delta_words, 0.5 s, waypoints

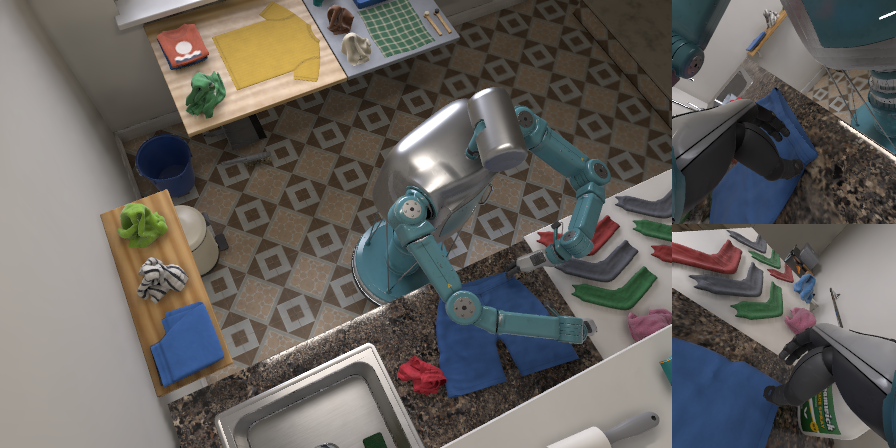R 759 1528 314, 0 100 -4, 97 0 23, 49, tips 15 16 124, 21 80 125, 4 80 125. L 642 1559 525, 0 100 0, 95 0 31, 42, tips 16 -21 124, 21 -77 125, 4 -79 125. Base. Camera 2539, 3 92 40, 100 -3 0

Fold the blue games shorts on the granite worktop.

R right 33 down 42 near 33 tipnear 2 ccw 4 tipright 1 open 4t500497500i500500500m500500501 L left 8 down 19 near 6 tipaway 0 open 10t499508500i500497500m500499501 B500500500
